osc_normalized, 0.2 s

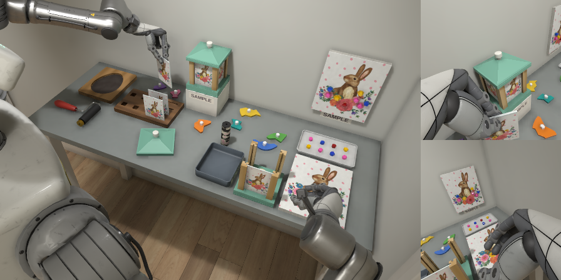R 571 -327 210, 26 70 -67, 94 -34 0, 30, tips 15 27 134, 25 74 135, 6 74 135, -11 74 131. L 687 353 258, 3 -38 -93, -100 -2 -2, 0, tips 17 -40 134, 26 -54 135, 6 -57 134, -11 -45 61. Base. Camera 38 -484 892, 52 48 -71, 69 -72 3

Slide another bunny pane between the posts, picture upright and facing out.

[0.000, 0.000, 0.000, 0.000, 0.000, 0.000, 0.42, 0.000, 0.000, 0.000, 0.000, 0.000, 0.000, 0.000, 0.000, 0.000, 0.000, 0.000, 0.000, -0.024, -0.250, 0.076, 0.000, -0.009, -0.213, 1.00, 0.000, 0.000, 0.000, 0.000, 0.000, 0.000, 0.000, 0.000, 0.000, 0.000, -0.009, -0.006, 0.000, 0.000, 0.000]
